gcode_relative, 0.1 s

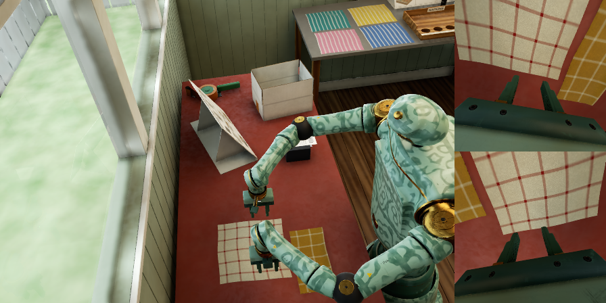R 569 -95 75, -1 1 -100, 100 1 -1, 46. L 563 140 71, -2 0 -100, -100 -1 2, 46. Base. Camera 591 856 1353, 5 -72 -70, -99 3 -11

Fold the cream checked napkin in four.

T1 G91 G1 X5.9 Y-0.6 Z-6.2
T2 G91 G1 X5.9 Y-1.6 Z-6.1
